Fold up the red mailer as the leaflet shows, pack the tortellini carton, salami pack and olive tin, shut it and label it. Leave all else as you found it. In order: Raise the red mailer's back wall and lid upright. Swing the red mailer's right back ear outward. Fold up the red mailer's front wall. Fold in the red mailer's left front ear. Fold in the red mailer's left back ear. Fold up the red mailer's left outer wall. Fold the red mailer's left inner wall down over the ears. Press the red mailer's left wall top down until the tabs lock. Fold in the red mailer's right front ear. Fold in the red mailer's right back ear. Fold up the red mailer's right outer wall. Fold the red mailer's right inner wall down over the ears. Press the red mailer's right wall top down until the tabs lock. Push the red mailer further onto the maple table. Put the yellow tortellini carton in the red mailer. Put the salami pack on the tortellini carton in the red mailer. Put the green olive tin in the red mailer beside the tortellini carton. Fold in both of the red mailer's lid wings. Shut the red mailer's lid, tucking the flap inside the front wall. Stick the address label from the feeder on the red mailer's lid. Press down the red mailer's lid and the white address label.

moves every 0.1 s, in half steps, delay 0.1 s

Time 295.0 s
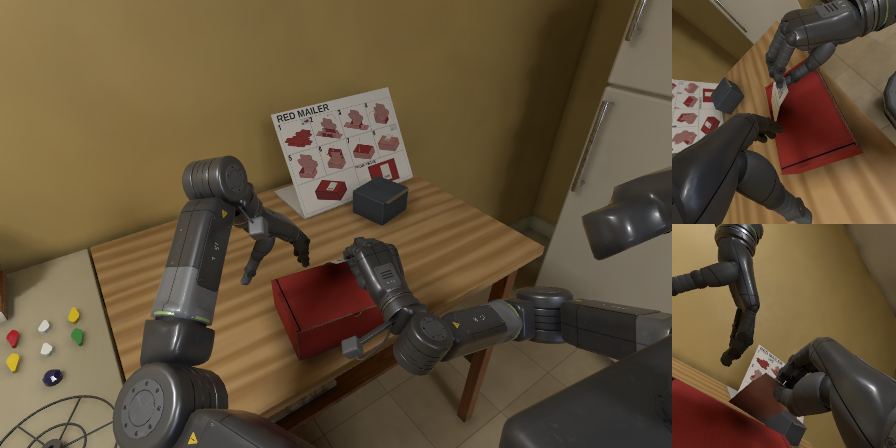C535 R507625398467547582482412544000t515542623i521553625m503553626r488549621l473551609e597645381 L477623395485599497420486442096t515513623i521393623m504392625r488392621l472395602e455609321

R509526480 L592500550
R509528480e504510493 L577512544
R507528484 L561528533
R506526492 L534546517
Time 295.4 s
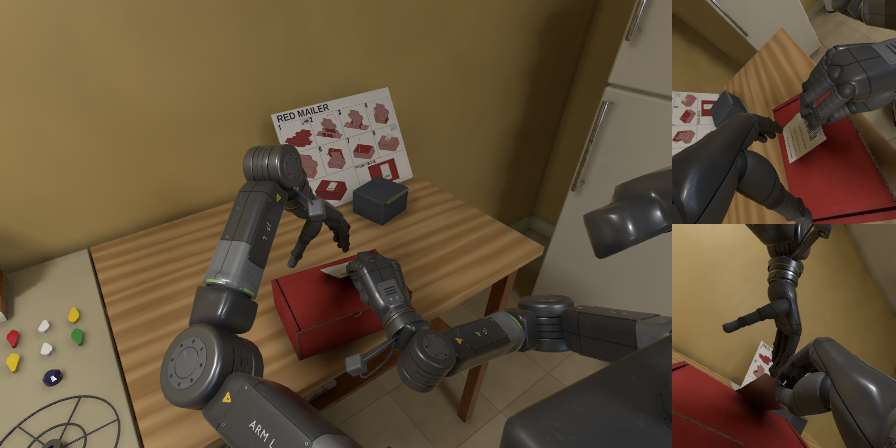C535 R508631395467547582482412543000t515542623i521553625m503553626r488549621l473551609e598648379 L494625406485599497420486442096t515513623i521393623m504392625r488392621l472395602e463609331

R504524496 L514558506
R501512499 L503548500
R501502499 L501530499
L501520499
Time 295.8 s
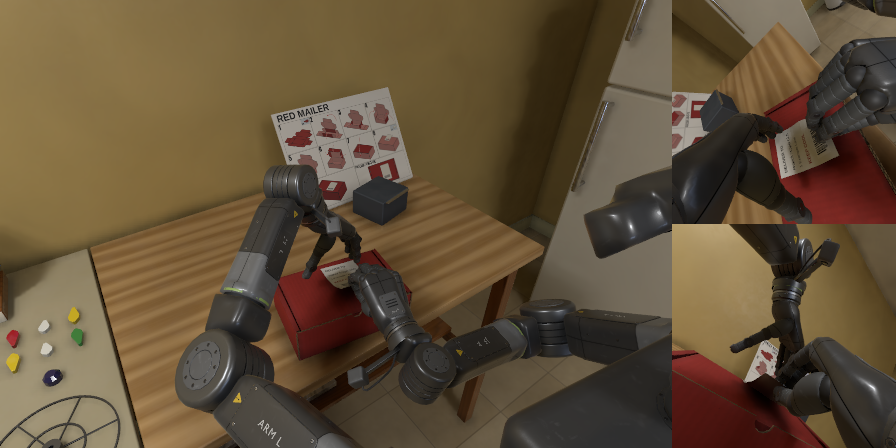C535 R508635394467547582482412544000t515542623i521553625m503553626r488549621l473551609e599650378 L497635407485599497420486442096t515513623i521393623m504392625r488392621l472395602e463614329

L500520497
Rm501495497r500499500 L486512491
L468506484
L458506480m500503501
